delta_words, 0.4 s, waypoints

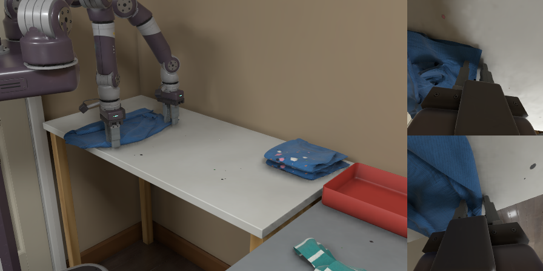R -313 606 1406, 0 100 -1, 51 -1 -86, 40. L -127 606 1613, -1 100 0, 82 1 -58, 28. Base. Camera 624, 0 38 92, 100 0 0

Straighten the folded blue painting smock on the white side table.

R down 2 tipaway 0 L down 2 tipaway 0 B500500500
